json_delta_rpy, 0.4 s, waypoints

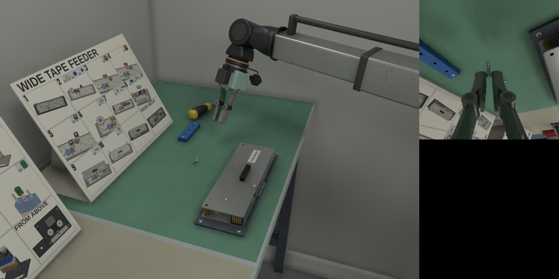R 886 -230 84, 18 34 -92, -87 49 1, 8. Base. Camera 578 673 561, 30 -81 -50, -94 -35 0

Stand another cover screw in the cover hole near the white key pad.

{"arm": {"position": {"x": -42.0, "y": 18.9, "z": 4.4}, "rotation": {"roll": 27.3, "pitch": -13.8, "yaw": 5.1}, "grip": 0.00}}
